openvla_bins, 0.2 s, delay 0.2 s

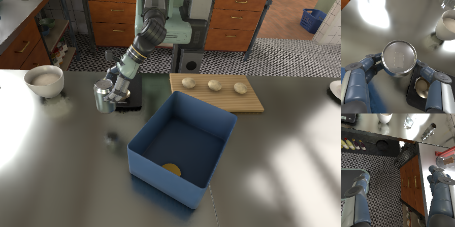R -559 -723 1041, -26 96 11, -91 -21 -35, 126, tips 0 -75 146, 12 74 147, -12 74 147. L -211 -73 691, -66 68 33, -40 -68 62, 59, tips 0 39 145, 12 -37 147, -12 -36 146. Camera 1523, 9 -69 -72

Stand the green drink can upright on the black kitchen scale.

128 128 128 128 128 128 255 128 128 128 128 128 128 128 128 128 131 106 150 124 148 149 89 128 128 128 128 128 128 128 128 128
